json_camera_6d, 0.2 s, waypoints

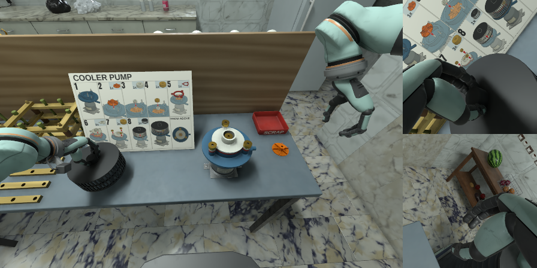R 325 -22 392, -1 65 76, 47 67 -57, 34, tips 12 16 104, 20 63 105, 5 62 105. L -348 77 513, -1 66 76, -13 75 -65, 21, tips 13 -22 104, 22 -56 105, 5 -55 105. Base. Head -2 41. Camera 552, 1 -65 -76
{"right": {"position": [0.325, -0.022, 0.392], "rotation": [0.882, -0.352, 0.314, 0.472, 0.671, -0.572], "gripper": 0.034, "thumb": [0.012, 0.016, 0.104], "index": [0.020, 0.063, 0.105], "middle": [0.005, 0.062, 0.105]}, "left": {"position": [-0.348, 0.077, 0.513], "rotation": [0.991, 0.103, -0.080, -0.130, 0.748, -0.650], "gripper": 0.021, "thumb": [0.013, -0.022, 0.104], "index": [0.022, -0.056, 0.105], "middle": [0.005, -0.055, 0.105]}, "base": [0.000, 0.000, 0.000], "head": [-0.041, 0.717]}

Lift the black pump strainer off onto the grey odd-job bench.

{"right": {"position": [0.325, -0.022, 0.392], "rotation": [0.882, -0.351, 0.315, 0.472, 0.671, -0.572], "gripper": 0.034, "thumb": [0.012, 0.016, 0.104], "index": [0.020, 0.063, 0.105], "middle": [0.005, 0.062, 0.105]}, "left": {"position": [-0.347, 0.077, 0.512], "rotation": [0.991, 0.104, -0.080, -0.131, 0.748, -0.650], "gripper": 0.006, "thumb": [0.018, -0.054, 0.090], "index": [0.017, -0.035, 0.096], "middle": [0.005, -0.040, 0.098]}, "base": [0.000, 0.000, 0.000], "head": [-0.040, 0.717]}
